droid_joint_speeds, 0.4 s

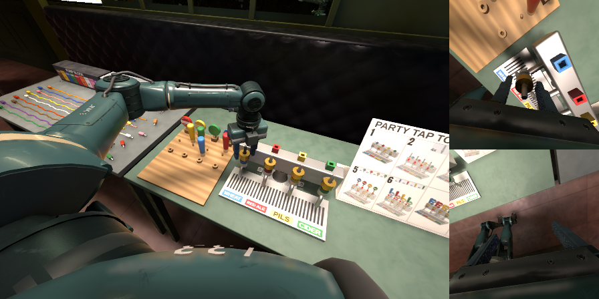R joints 9 111 13 121 -61 97 -147, 309 -368 384, 0 0 -100, 0 -100 0, 110. L joints 79 43 -88 93 82 -85 99, 490 205 149, 0 0 -100, 75 -66 0, 47. Torso joints 436. Base. Head 32 45. Camera 99 43 587, 60 37 -71, 52 -85 0

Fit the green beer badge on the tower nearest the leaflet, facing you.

[0.00, 0.02, 0.02, -0.02, 0.02, 0.01, -0.01, 0.00, 0.23, 0.03, 0.00, 0.06, 0.18, -0.15, 0.02, 0.57, -0.008, 0.000, 0.000, 0.000, 0.00, 0.00]
